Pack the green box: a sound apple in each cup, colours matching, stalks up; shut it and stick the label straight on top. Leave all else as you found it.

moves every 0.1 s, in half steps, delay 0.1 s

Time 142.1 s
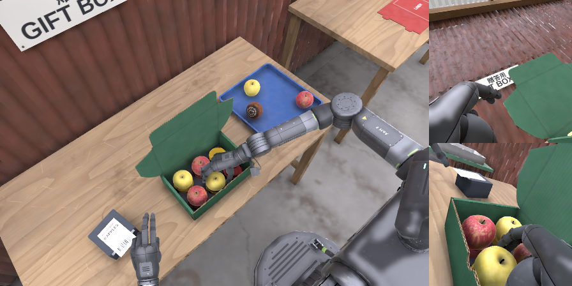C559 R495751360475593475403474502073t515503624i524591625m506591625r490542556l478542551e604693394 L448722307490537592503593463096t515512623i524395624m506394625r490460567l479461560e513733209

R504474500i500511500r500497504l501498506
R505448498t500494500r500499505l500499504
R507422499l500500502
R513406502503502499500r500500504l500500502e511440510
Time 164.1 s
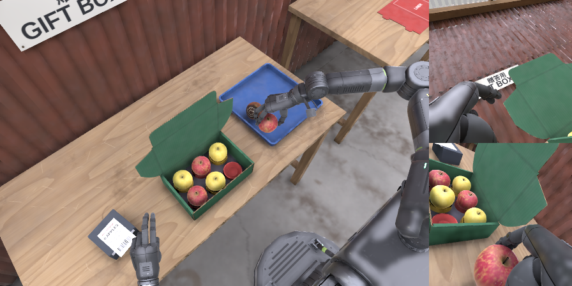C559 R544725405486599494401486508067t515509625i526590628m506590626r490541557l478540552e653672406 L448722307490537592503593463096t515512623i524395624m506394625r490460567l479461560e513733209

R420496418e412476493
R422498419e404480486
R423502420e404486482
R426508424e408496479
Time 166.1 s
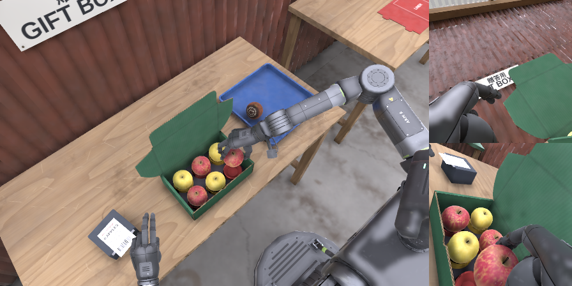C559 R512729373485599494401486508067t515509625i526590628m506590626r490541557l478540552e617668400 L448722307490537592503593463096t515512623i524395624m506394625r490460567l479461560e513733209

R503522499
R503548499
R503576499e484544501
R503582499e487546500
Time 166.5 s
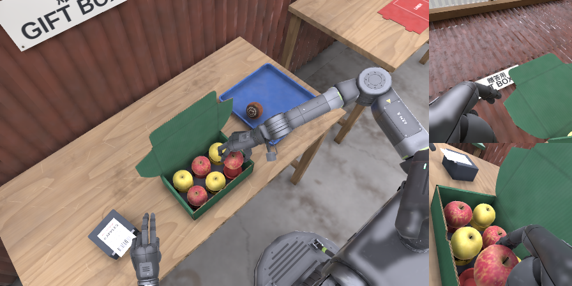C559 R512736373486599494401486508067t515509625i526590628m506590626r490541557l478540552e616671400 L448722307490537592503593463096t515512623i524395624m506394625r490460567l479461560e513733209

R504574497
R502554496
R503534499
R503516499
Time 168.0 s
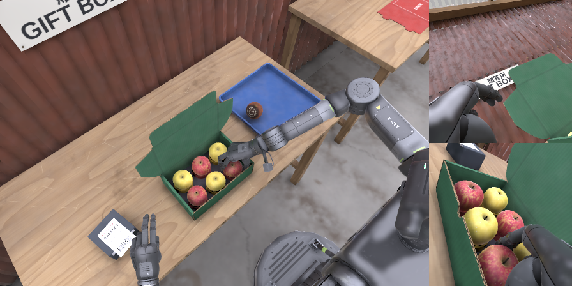C559 R512751373485599494401486508071t515506625i526592628m506592626r490541557l478540552e614682400 L448722307490537592503593463091t515506624i524401625m506399625r490460567l479461560e513733209

Rt500489500i499506499m500506500r500500502l500500502 Li500499500
R504492502i499509498l500499503
R504474500i499510497r500499506
R503452499i499507498l501499505
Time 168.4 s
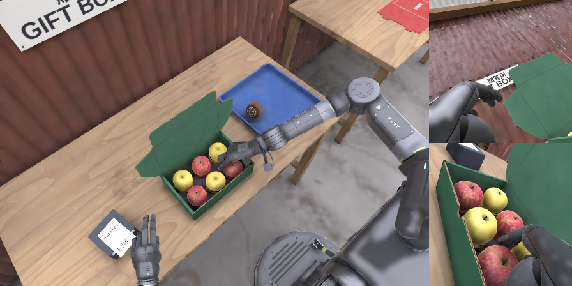C559 R512751373485599494401486508087t515496625i525599626m506598626r490541559l478540554e614682400 L448722307490537592503593463090t515505624i524400625m506400625r490460567l479461560e513733209

R499430497i499505499r500500503e504450497
R494414499501504503500r500500502e498446495
R484402501502508505500i500501500r500500502l500500502e495446491 L505494504502500501500
R475398501504510506500i500499500e491448487 L509490513504502502500
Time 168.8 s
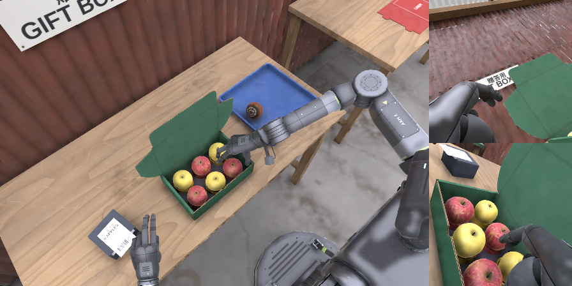C559 R511737373484599494402485510091t515495625i524603625m506598626r490540564l479539558e615673400 L448722307490537592503593463090t515505624i524400625m506400625r490460567l479461560e513733209

R469390505505512507500i500498500r500500502e486446482 L522474537509502504500
R466394506505514507500i500497500e483448480 L534468561514502507500
R466396506505514509500i500497500e485448477 L547462586518502509500
R466392506506514510500 L560462601517502506500
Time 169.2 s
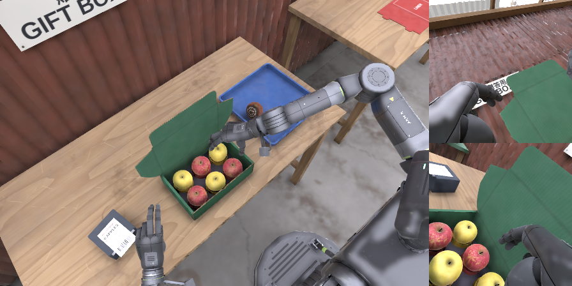C559 R504716374479598499404480518089t515495625i524600625m506598626r490540566l479539559e613663397 L452718316491530595500595470090t515505624i524400625m506400625r490460567l479461560e512736213

R466392506506514510500 L571478606508500502500
R464392505506514510500 L576500604499498497500
R464392505506514510500e473456464 L580524595489496495500
R462394506506514510500e471454459 L580540586481498493500
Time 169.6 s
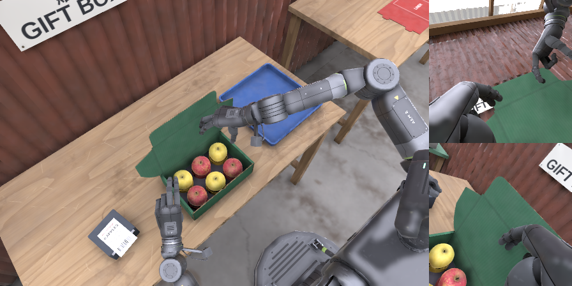C559 R497695375473596505407473526088t515495625i524599625m506598626r490540566l479539559e609654392 L466715337490526596499596473090t515505624i524400625m506400625r490460567l479461560e512742223

R459402511505514509500 L576538582483498494500
R457416519505514509500 L570528584487500496500
R455442533505514509500 L561514584492500498500
R454464544506514510500 L554504580
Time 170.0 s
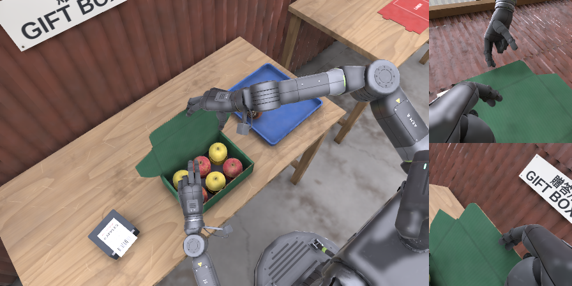C559 R488676378469594511412467534088t515495625i524599625m506598626r490540566l479539559e602647384 L480722353491537593503593464090t515505624i524400625m506400625r490460567l479461560e509742228

R461484543505510507500 L541500562
R473494531503506504500 L528498543
R488498516501502503500 L515498519
R498498504
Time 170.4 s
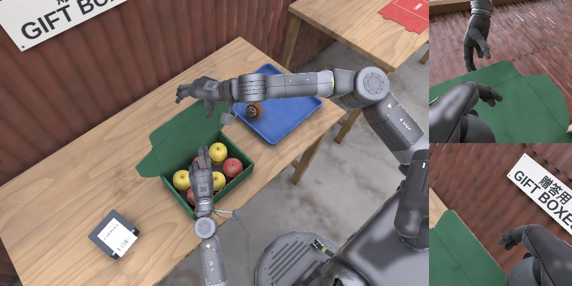C559 R480674386466593515415463538088t515495625i524599625m506598626r490540566l479539559e596649379 L487723365491537592503593463090t515505624i524400625m506400625r490460567l479461560e506743237

hold
hold
hold
R505518498t500505500i500495500m500496500e502498501 L488494516
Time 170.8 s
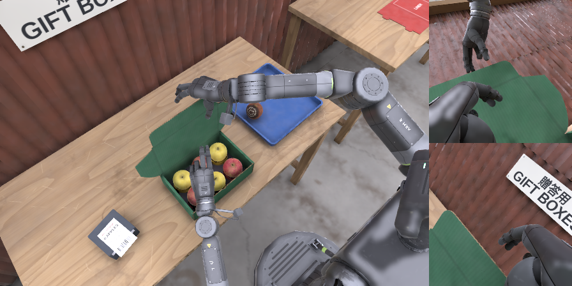C559 R480674386466593515416462538088t515495625i524599625m506598626r490540566l479539559e595649379 L487723365491537592503593463090t515505624i524400625m506400625r490460567l479461560e506743238

R507534495 L475490532
R516540486500502500500m500496500 L470490539
R526532475t499504500i500496500m500496500 L474490534
R536518462t499504500i500496500m500496500 L485492522
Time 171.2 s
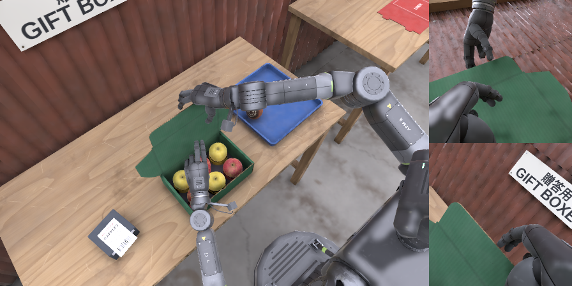C559 R481680385466593516416462539079t515500625i524594625m506594626r490540566l479539559e596649380 L482722371491538592503593463090t515505624i524400625m506400625r490460567l479461560e504742243

R543508454t500501500i500499500m500500499 L492492512
R546508451t500506500i500498500m500498499r500501499 L498496504
R544514450t501515500i500493500m500494499r500500497l501501498e522482506 L499496502
R539524457t501526499i499487501m500488500 L502498501
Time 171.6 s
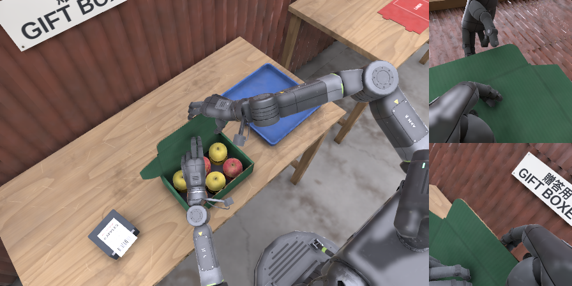C559 R489683376465592516416462539072t515505625i524592625m506591625r490540566l479539559e602647383 L480721373491537592503593463090t515505624i524400625m506401625r490460567l479461560e502741246

R535534459m500490500r500500497l501501497
R530546466t499489499i500497500m500503500r500500502l500500502
R523558476t499480500m500507500r500500502l500500502 Lm499496501
R516566486i501500499m500508500e493518505
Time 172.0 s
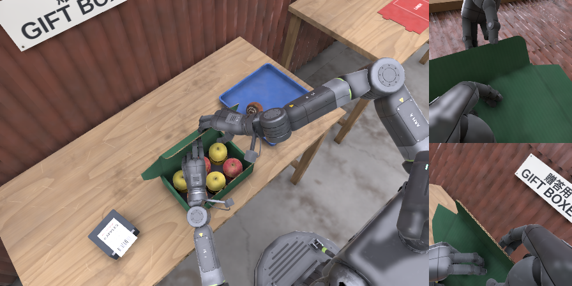C559 R495688368464592516417461539055t515518625i523590625m506586625r490540564l479540558e605645384 L481721372491537593503593463089t515505624i524400625m507403625r490460567l479461560e503742246

R507562495i501497500m501505501r500500501l500500501
R502538501 L502500501m499497500
R496506507i500497501m501500501 L507500495
R487468518i500497501m500498501 L517502484
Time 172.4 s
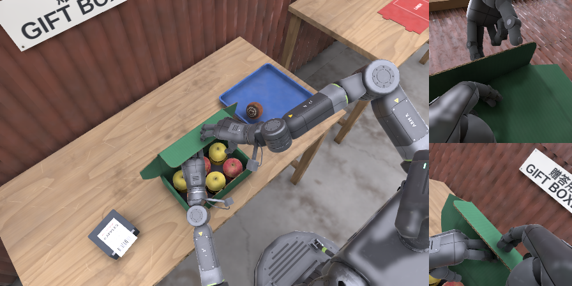C559 R496697367464592516417461539072t515504624i524590625m507593625r490540566l479539559e604648386 L480721373491537592503593463091t515505624i524400625m506400626r490460567l479461560e502741247

R479440530498500499500 L522502473m500501500
R487432540496506505500m500497500 L519504462502498492500
R507440544489512513500e524488510 L511506454504492482500
R545462540481524526500i499499500e554496531 L501508443510486467500
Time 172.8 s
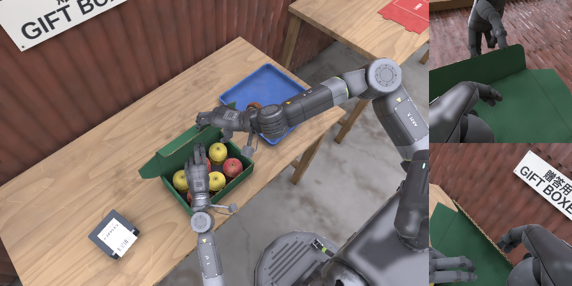C559 R493687373464592515418461542070t515504624i524588626m507590626r490540566l479539560e604647385 L483722367491537592507593463091t515505624i524400625m506400625r490460567l479461560e504743242

R580480533475532537500i499500500e575510548 L492508434511482454500
R600494527471536541500i500501500e583526554 L483508431512480448500
R601498525470538543500e578534550 L474504436513478446500
R594504526467538544500m499500500e568542542 L458498450514476444500
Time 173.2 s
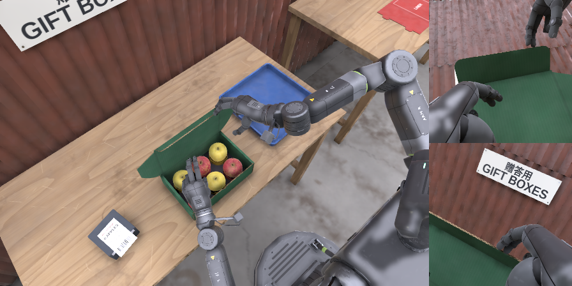C559 R507683379444583510440452565070t515504624i524588626m507590626r490540566l479539560e618648393 L481724354490533594539588473090t515505624i524400625m506400626r490460567l479461560e515749232

R586510529467538544500 L444486464516476445500e512504493
R562528542468538542500 L437478474515478447500e488492501
R538546554470540543500 L434474476513478446500e478488505
R517562564470540543500 L432476480513478446500e474488512
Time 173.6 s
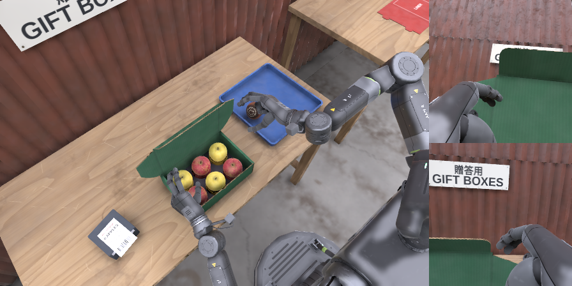C559 R522686386424564511475456586070t515504624i524589626m506590626r490540566l479539560e630657401 L469721347487528595572568490090t515505624i524400625m506400626r490460567l479461560e519750229

R507568568468538542500 L432474480513478446500
R502570568468538542500e487620514 L434472481513478446500
R499570562470538543500e483648503 L435472482513478446500
R489576550470538543500e471660486 L436476489513476446500
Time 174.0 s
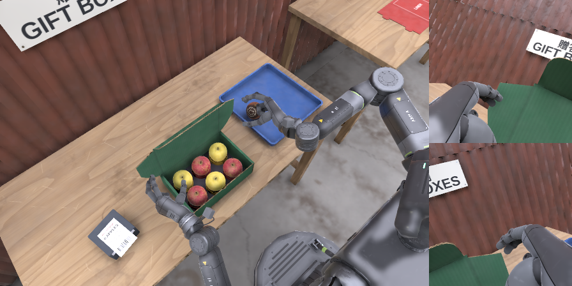C559 R522699400413544521510474596070t515504624i524589626m506590626r490540566l479539560e629677405 L455716343483525595593536507090t515505624i524400625m506400626r490460567l479461560e513747232

R480574537471536541500e460652467 L442478496511478450500
R479566521477530533500e459626462 L458488508509484460500
R484544510484522523500e468588464 L475492514507488472500
R492520503e484544479 L492496512503494486500
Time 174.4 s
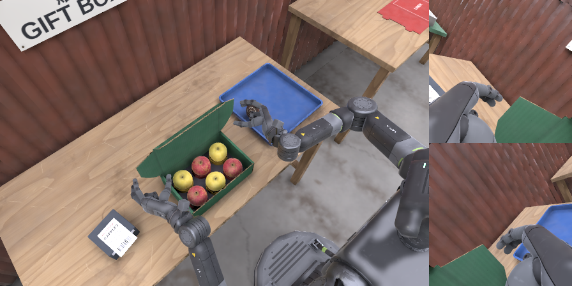C559 R518712407410526535536497593070t515504624i524589626m506590626r490540566l479539560e622706400 L444713343478524595598504521090t515505624i524400625m506400626r490460567l479461560e507745241

hold
L503496499
R504498497500500500500
R503498499
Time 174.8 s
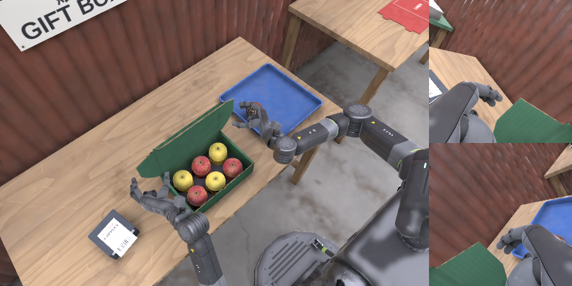C559 R517713408410524537538500592070t515504624i524589626m506590626r490540566l479539560e620712398 L443713344478524594597500523090t515505624i524400625m506400626r490460567l479461560e506745245

R488498505t500495500i500506500m500505500e492510494 L498498513t500505500i500495500m500495500
R468496515t500489500i500512500m500511500e478524482 L492496534
R450498520t500487500i499512500m500514500e464536469 L491496554i500497500
R442498518t500490499e456538463 L496496563500498500500i500499500
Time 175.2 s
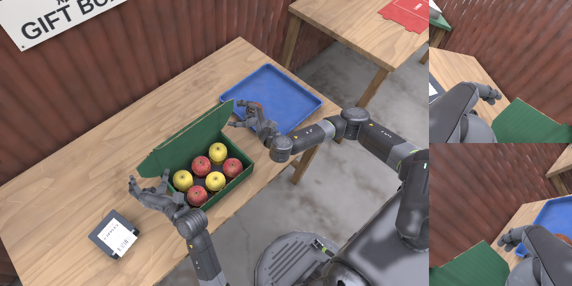C559 R513713409410524537539500592086t515497624i524598626m506597626r490540566l479539560e618714396 L442713348478524594597500523096t515510624i524396625m506396626r490460567l479461560e506745248

R454498504i500504499e459532465 L507498550
R475498488 L521498526
R497496474 L529498501
R508498466 L535498488
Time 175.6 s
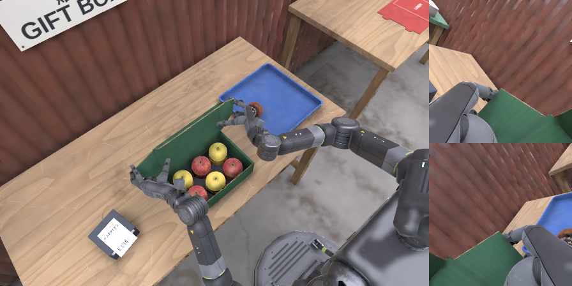C559 R505714410411524538539500592096t515490624i524606624m506604626r490540566l479539560e611720390 L443713356476524594597500524096t515510624i524393624m506395626r490460567l479461560e506745257

R513500464 L535500484i500504502
R515502465i500495502 L533502483i500507503
R514504462i500493502 L532504485
R512504461i501492503e502506496 L535504484i500510504
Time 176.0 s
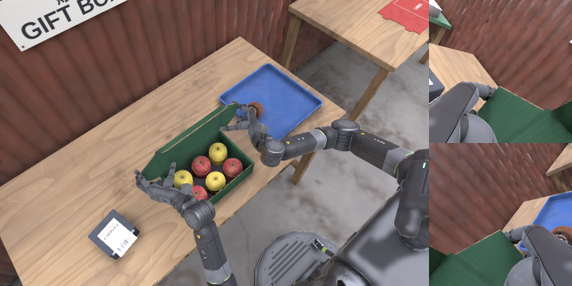C559 R508714405411524538539500592096t515489623i523609623m506604626r490540566l479539560e611722389 L448714352476524594597500525096t515510624i523389622m506395626r490460567l479461560e508747254

R511504459i501491503e497504496 L540504486i500511504
R509504455i500490503 L545504491i500511504
R503504448i500489503 L552506494i500511504
R497504443 L559506498
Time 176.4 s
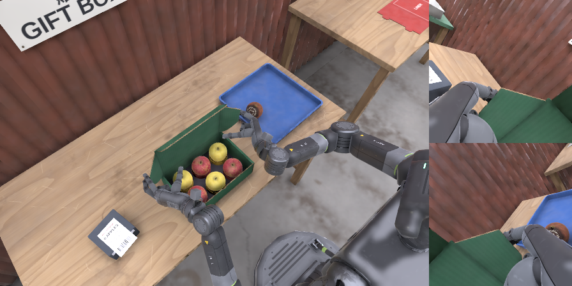C559 R510715397411524538539500592096t515489623i525604625m506604626r490540566l479539560e611723388 L454715349476524594597500525096t515510624i524395625m506395626r490460567l479461560e512750251

R492502440i499494502 L565502503e525516499
R485498439i499496501e467520464 L564498509e522514506
R482496446i499497501e468522460 L556496514i499499500
R481498457499498502500i499499500 L545498513500502500500i500497499
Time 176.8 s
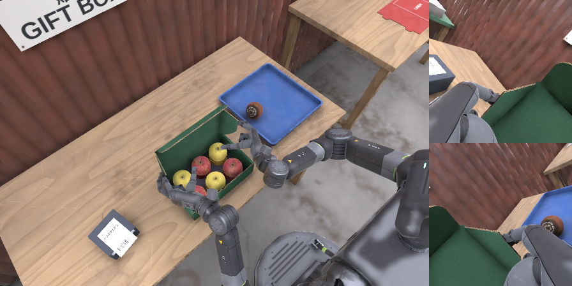C559 R508716386411524538539500592096t515489623i524600626m506604626r490540566l479539560e606726383 L466715350477524594597500524096t515510624i524403627m506395626r490460567l479461560e517753251

R496496480500490500500 L523498503499510502500i500497499
R519498507502476501500i500498500 L495498484499522502500i501500500
R542496532503462499500 L465496467499538502500i500501501
R556494550501450498500i501495501e636482582 L448494457499552502500
